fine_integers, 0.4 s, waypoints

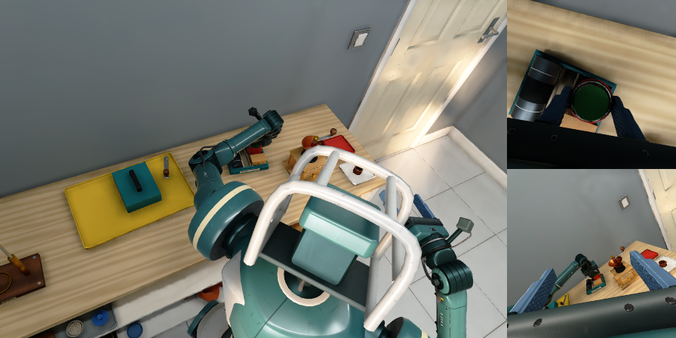R 399 -45 437, 55 84 -7, 77 -53 -36, 110. L 531 500 72, 12 33 -93, 94 -35 -1, 58. Base. Camera -256 -33 1129, 51 34 -79, 67 -73 12
39872,-4543,43710,-17374,-5637,-13259,11000,53051,49966,7241,-23857,-16461,-4312,5816,0,0,0

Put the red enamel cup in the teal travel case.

39868,-4562,43710,-17373,-5637,-13261,11000,53046,49904,5456,-23860,-16455,-4307,4851,0,-1,0
